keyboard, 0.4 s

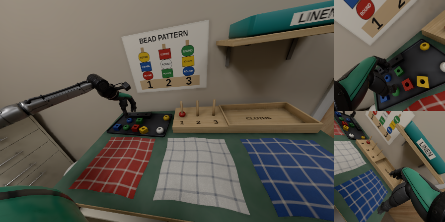R 365 116 150, 4 100 8, -20 -7 98, 96, tips 15 -12 123, 21 106 124, 4 106 125, -13 107 122, -28 104 102. L -236 278 511, -1 100 -1, -22 -1 -98, 46, tips 15 -16 124, 24 -77 125, 6 -77 125, -10 -40 66, -21 -39 59. Base. Head 32 17. Camera 381, -7 50 86, 99 14 0

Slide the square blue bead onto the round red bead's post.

L> a65 f17
